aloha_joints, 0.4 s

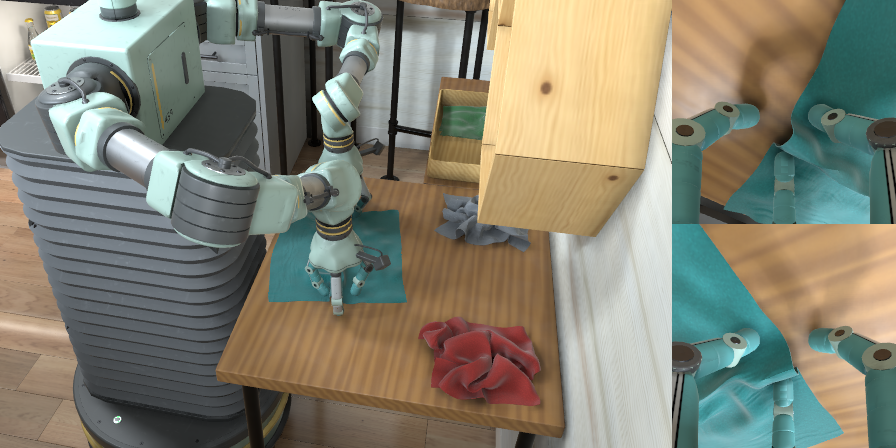R joints 98 38 -120 114 -119 74 17, 452 -185 16, 6 1 -100, -77 -64 -5, 45, tips 0 -31 147, 27 16 147, -27 15 146. L joints 83 26 -100 119 -136 99 44, 406 76 17, 6 1 -100, 93 -35 6, 45, tips 0 31 147, 27 -15 146, -26 -15 146. Torso joints 262. Base. Camera 621 -1022 846, -16 77 -62, 98 21 0
[1.451, 0.452, -1.749, 2.072, -2.374, 1.724, 0.768, 0.32, 0.000, 0.031, 0.147, 0.027, -0.015, 0.146, -0.026, -0.015, 0.146, 1.715, 0.665, -2.099, 1.994, -2.077, 1.296, 0.289, 0.32, 0.000, -0.031, 0.147, 0.027, 0.016, 0.147, -0.027, 0.015, 0.146, 0.262, 0.000, 0.000, 0.000]

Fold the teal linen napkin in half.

[1.436, 0.457, -1.733, 2.022, -2.305, 1.711, 0.710, 0.34, 0.000, 0.030, 0.146, 0.026, -0.015, 0.146, -0.028, -0.017, 0.147, 1.709, 0.641, -2.098, 1.940, -2.010, 1.315, 0.227, 0.33, 0.000, -0.030, 0.146, 0.025, 0.015, 0.146, -0.028, 0.016, 0.147, 0.262, 0.000, 0.000, 0.000]
